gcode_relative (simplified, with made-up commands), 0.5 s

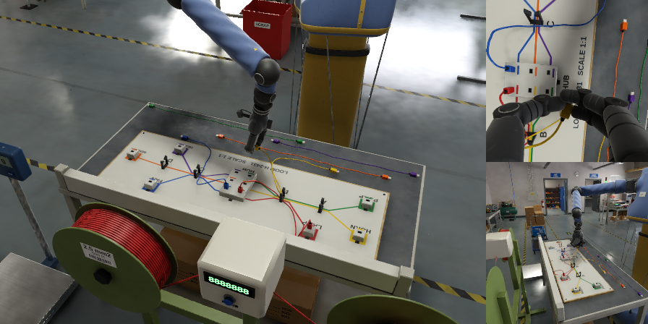R 665 -339 149, -9 -16 -98, -97 23 5, 0, tips 0 -14 159, 15 -2 157, -15 17 161. Base. Camera 1975 -197 1184, -76 -10 -64, -13 99 0

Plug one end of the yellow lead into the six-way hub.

G91 G1 X-36.2 Y-35.3 Z-70.5 A0.1 B-0.1 C3.8 S0.0
